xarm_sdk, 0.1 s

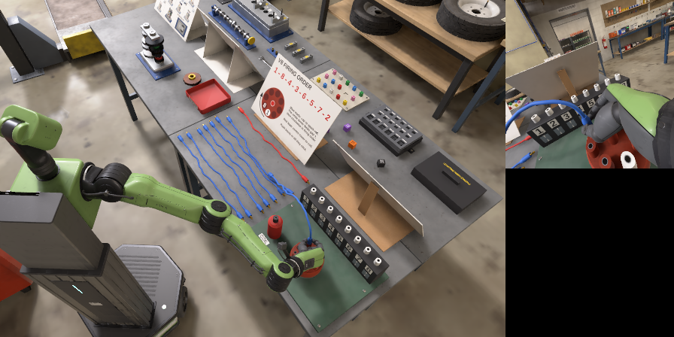R -30 -810 966, 80 -2 -60, -2 -100 0, 2, tips 16 35 124, 16 60 125, 7 45 63, -10 43 56. Base. Camera -558 -632 2113, 58 2 -81, 3 -100 0
arm.set_servo_cartesian([-30.4, -809.7, 966.1, 179.6, -52.8, -1.0])
arm.set_gripper_position(21)
arm.move_thumb(16.1, 35.1, 123.8)
arm.move_index(15.7, 59.8, 125.1)
arm.move_middle(6.9, 45.2, 62.7)
arm.move_ring(-10.0, 43.1, 55.8)
base.move(0.0, 0.0, 0.0)

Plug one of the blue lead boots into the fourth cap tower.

arm.set_servo_cartesian([-31.5, -808.9, 961.8, 180.3, -52.8, -1.5])
arm.set_gripper_position(0)
arm.move_thumb(22.9, 73.6, 102.9)
arm.move_index(24.7, 21.5, 102.1)
arm.move_middle(6.8, 45.2, 62.9)
arm.move_ring(-10.0, 43.0, 55.9)
